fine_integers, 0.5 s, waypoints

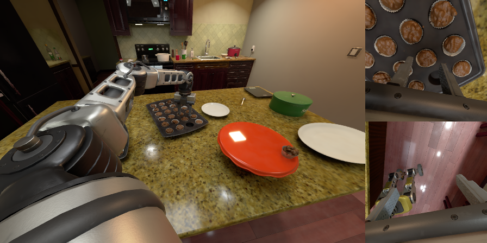R 300 -356 396, 0 0 -100, 0 -100 0, 110. L 505 522 65, 0 1 -100, 58 -81 0, 50. Base. Head 49 35. Camera 97 67 440, 53 62 -58, 76 -65 0
29952,-35554,39636,-31415,-7,-8,11000,50482,52157,6457,-29879,-9569,-73,5007,0,0,0,8608,6195

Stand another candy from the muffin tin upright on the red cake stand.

29953,-35556,39635,-31415,-6,-6,11000,50524,52114,3486,-29873,-9579,-34,4707,-28,0,0,8605,6193
